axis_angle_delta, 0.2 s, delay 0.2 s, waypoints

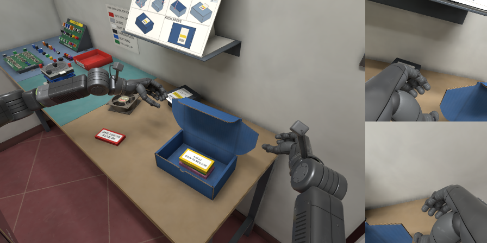R 666 -279 178, 25 79 -56, 95 -30 0, 40, tips 15 20 124, 21 74 126, 4 74 125, -13 75 122, -28 77 109. L 621 131 173, 27 -73 -63, -95 -30 -7, 40, tips 15 -19 124, 21 -74 125, 4 -74 126, -12 -75 122, -27 -77 109. Base. Camera 167 -395 643, 56 52 -64, 66 -75 -3

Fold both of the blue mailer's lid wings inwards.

right position: 0.0 -0.1 0.0; rotation: -0.86 -0.49 -0.14 0.9; gripper: 3.9; thumb: 0.0 0.0 0.0; index: 0.0 0.0 0.0; middle: 0.0 -0.1 0.0; little: 0.0 0.0 0.0
left position: 1.4 0.2 0.4; rotation: -0.57 0.12 0.81 10.5; gripper: 4.0; thumb: 0.0 0.0 0.0; index: 0.0 0.0 0.0; middle: 0.0 0.0 0.0; ring: -0.1 -0.1 0.0
base: 0.0 0.1 0.0
